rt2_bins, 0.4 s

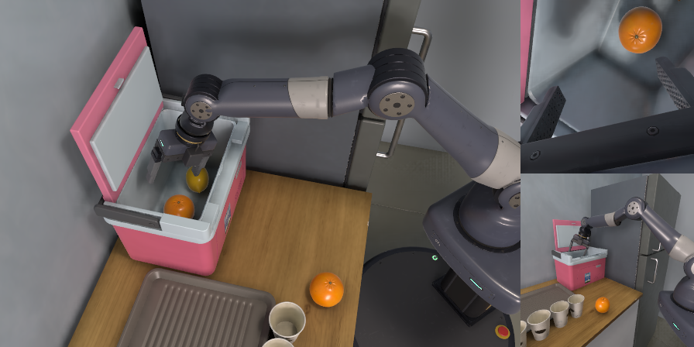R 634 -415 229, 37 -13 -92, -93 4 -38, 97. Camera 809 231 1090, -31 -51 -80, -85 52 -1

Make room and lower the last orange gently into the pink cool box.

0 129 117 105 136 130 117 31
